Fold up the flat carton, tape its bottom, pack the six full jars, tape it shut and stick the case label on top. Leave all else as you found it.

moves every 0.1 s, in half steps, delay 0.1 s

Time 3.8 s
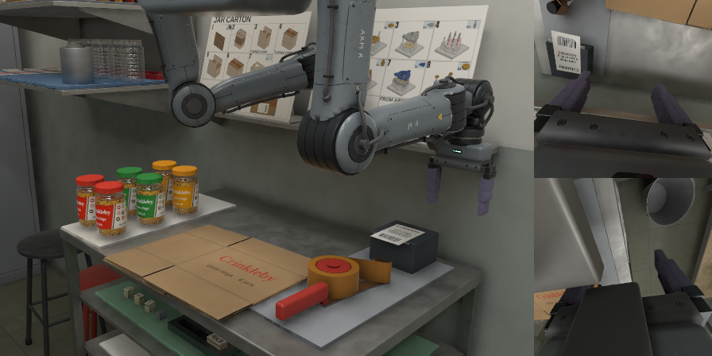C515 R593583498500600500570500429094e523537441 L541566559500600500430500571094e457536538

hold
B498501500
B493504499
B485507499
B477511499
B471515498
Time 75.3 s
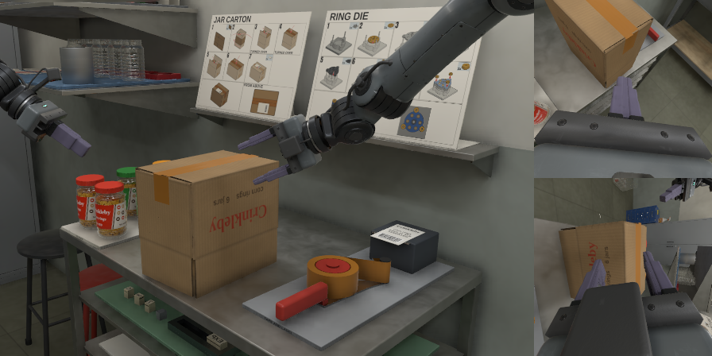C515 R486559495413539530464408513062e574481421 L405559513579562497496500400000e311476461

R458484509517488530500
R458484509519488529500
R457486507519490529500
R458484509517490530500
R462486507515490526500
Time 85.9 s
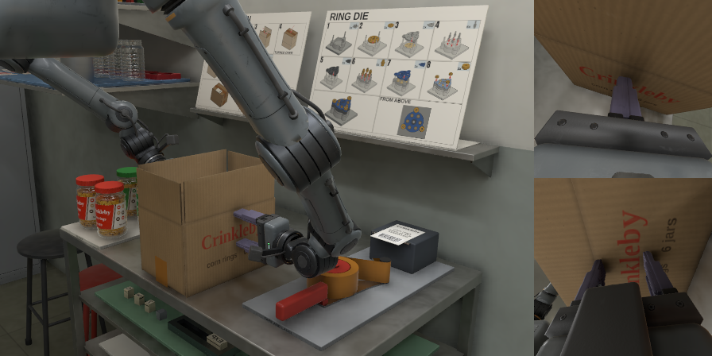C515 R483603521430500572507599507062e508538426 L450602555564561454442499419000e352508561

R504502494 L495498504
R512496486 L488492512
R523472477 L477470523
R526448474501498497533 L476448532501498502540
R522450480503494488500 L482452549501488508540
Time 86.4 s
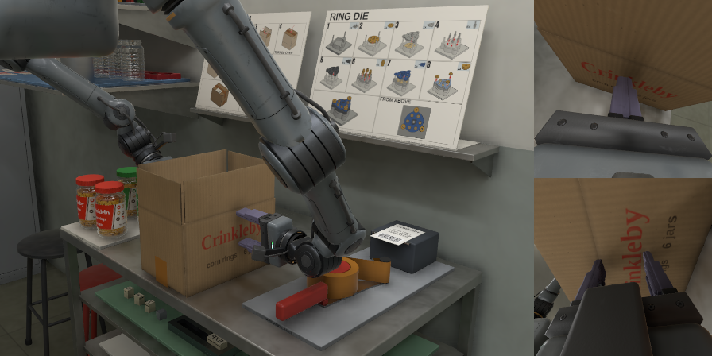C515 R486599517430500572508599507062e512537417 L446597559564561454442500418000e347504562

R512462488505488476500 L490468565504476514540
R508468494507486471500 L494476574503470516540
R508470494507484471500e539466486 L494476574503470516540
R510472494507484469500e538464488 L492476575503470516540
R510472494507486469500e534466488 L493478572503472516540
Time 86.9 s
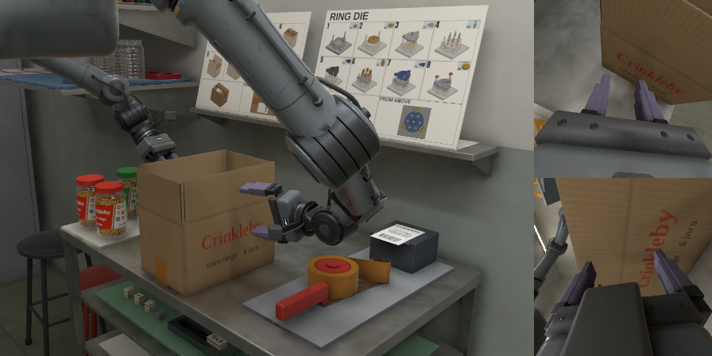C515 R489588514424514563530594515094e521530411 L443589577564571471464495407054e343498563

R508472492507486471500 L493476572505472517530
R510472494507484471500 L492476573505470517500
R510472494507484471500 L491476576503470516500
R511470495507486471500 L492476573503470516500
R510472494507486469500 L493476570503470516500
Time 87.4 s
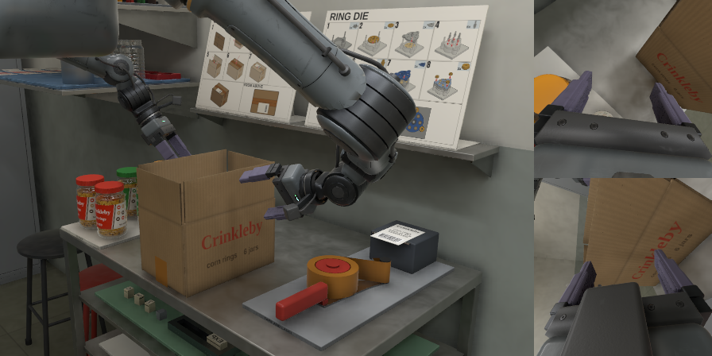C515 R492581513422531555551582526094e528522409 L441583596558581489489494401091e344494565

R512472493507484469500 L491476571503470518500
R513470495507484471500 L492476573505472517500
R513470495507486471500 L490480574504472516500
R512472493505486472500 L489498572503478512500
R513472495507486469500 L490514569501486508500
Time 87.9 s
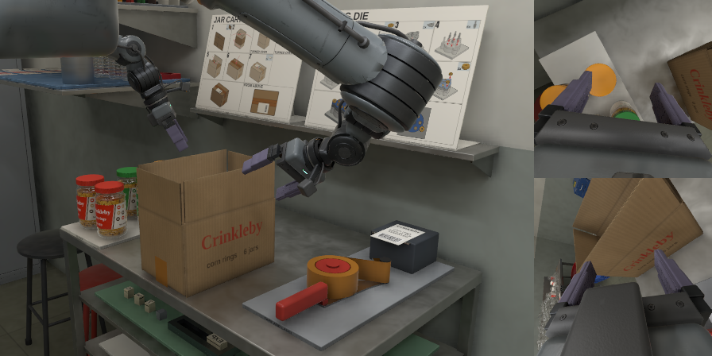C515 R495572511428552546569560540094e535512407 L439576618544589508520499402091e354490568

R514470496507484469500 L494512544
R513470495505484472500 L499502513501498502500
R512472493507486471500
R512472493507486471500
R514470496507486471500
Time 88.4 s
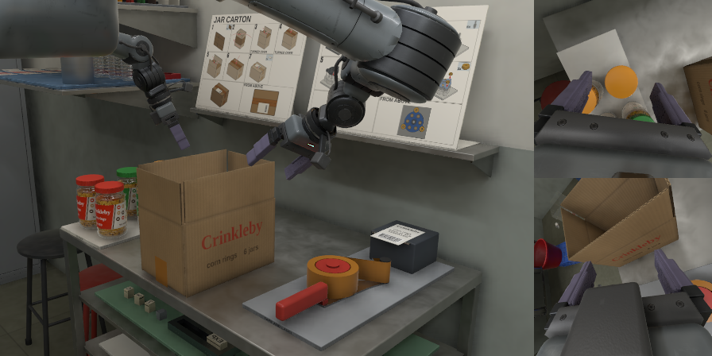C515 R499564509440568541576535554094e540503407 L438578626541591510525500403091e359490569

R516470497507486469500
R516470496507486469500
R513468495505484472500
R514468496505484472500
R514472496505486472500
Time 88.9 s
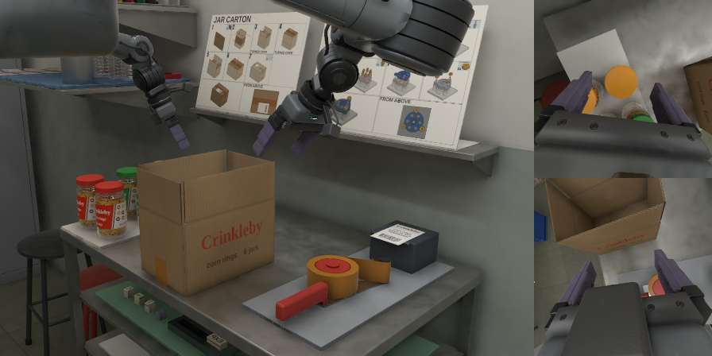C515 R503555508456581538574510566094e542496409 L438578626541591510525500403091e359490569

R507484497504492483500
hold
R500500500
R500500500500500500500
L500506500
L500532500
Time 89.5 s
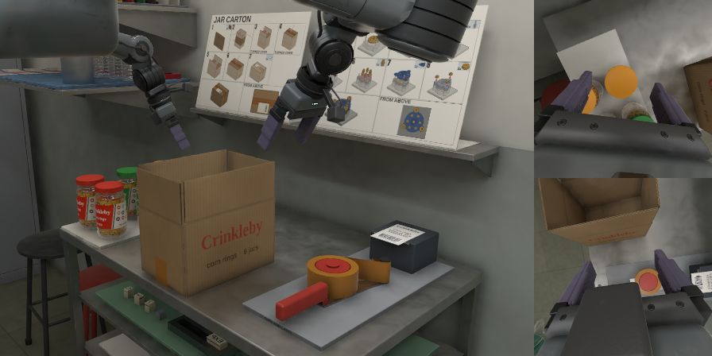C515 R505552508463585538571500570094e543494409 L438578626541591510525500403091e359490569

R500500500 L501560497
L504570494
L500566496
L499558498
L500550500
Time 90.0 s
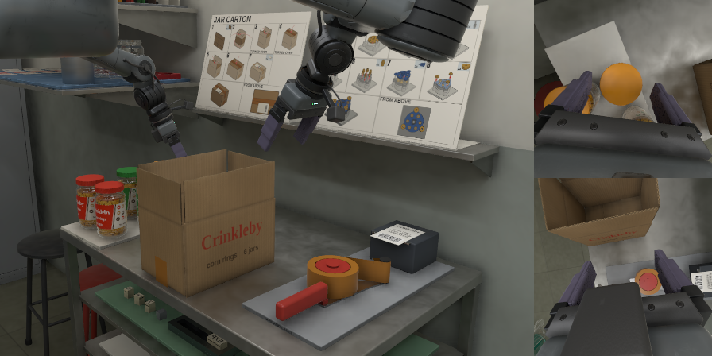C515 R505552508463585538571500570094e543494409 L438594625541591510525500403091e366499567

L502530499
L500508500
hold
L498500501500500500476
hold
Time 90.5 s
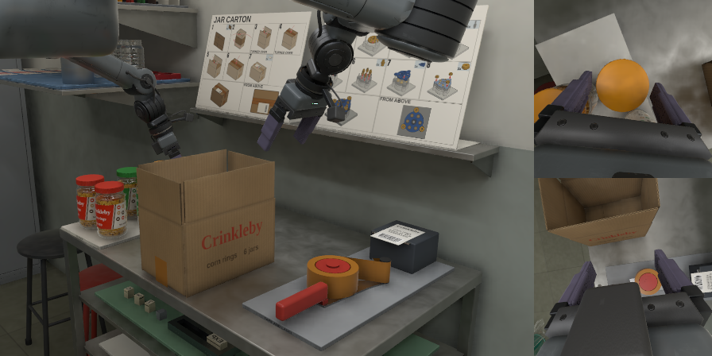C515 R505552508463585538571500570094e543494409 L438599625541591510525500403091e368501566

hold
hold
hold
hold
L502492499
L502454499500502500494
